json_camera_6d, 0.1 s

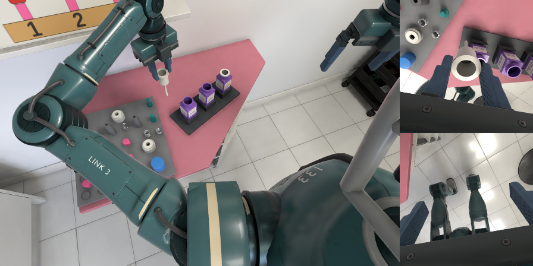R 358 -163 469, -1 44 90, 100 -3 2, 110. L -114 -183 587, -1 44 90, 74 -61 30, 37. Base. Camera 705, 1 -44 -90
{"right": {"position": [0.358, -0.163, 0.469], "rotation": [-0.037, -0.900, 0.435, 0.999, -0.029, 0.025], "gripper": 0.110}, "left": {"position": [-0.114, -0.183, 0.587], "rotation": [-0.676, -0.665, 0.317, 0.737, -0.605, 0.302], "gripper": 0.037}, "base": [0.000, 0.000, 0.000]}

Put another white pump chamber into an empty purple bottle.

{"right": {"position": [0.358, -0.163, 0.469], "rotation": [-0.037, -0.900, 0.435, 0.999, -0.029, 0.025], "gripper": 0.110}, "left": {"position": [-0.062, -0.200, 0.597], "rotation": [-0.676, -0.666, 0.316, 0.737, -0.607, 0.298], "gripper": 0.031}, "base": [0.000, 0.000, 0.000]}
